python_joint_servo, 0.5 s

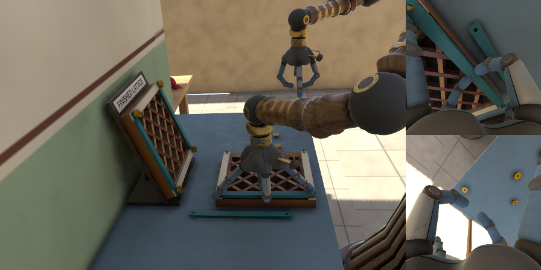R joints 97 70 -117 135 57 -87 45, 388 -397 169, 0 0 -100, 100 -3 0, 32, tips 0 -26 162, 146 0 158, 0 26 163, -146 0 158. L joints 57 64 -117 107 57 -75 -21, 536 221 36, -3 0 -100, -14 99 0, 19, tips 0 18 162, 139 0 164, 0 -20 162, -148 0 155. Torso joints 510. Base. Camera 527 1216 713, 16 -89 -42, -99 -14 -9
right.servo_j([1.692, 1.223, -2.037, 2.359, 1.000, -1.515, 0.794])
right.gripper.move(0.032)
right.move_thumb(0.000, -0.026, 0.162)
right.move_index(0.146, 0.000, 0.158)
right.move_middle(0.000, 0.026, 0.163)
right.move_ring(-0.146, 0.000, 0.158)
left.servo_j([0.993, 1.110, -2.050, 1.866, 0.997, -1.315, -0.363])
left.gripper.move(0.019)
left.move_thumb(0.000, 0.018, 0.162)
left.move_index(0.139, 0.000, 0.164)
left.move_middle(0.000, -0.020, 0.162)
left.move_ring(-0.148, 0.000, 0.155)
torso.move(0.510)
base.move(0.000, 0.000, 0.000)

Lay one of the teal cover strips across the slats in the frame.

right.gripper.move(0.033)
right.move_index(0.145, 0.000, 0.158)
left.servo_j([0.994, 1.104, -2.057, 1.859, 0.986, -1.308, -0.363])
left.gripper.move(0.004)
left.move_thumb(0.000, 0.014, 0.159)
left.move_index(0.140, 0.001, 0.163)
left.move_middle(0.000, -0.015, 0.159)
left.move_ring(-0.147, 0.000, 0.156)
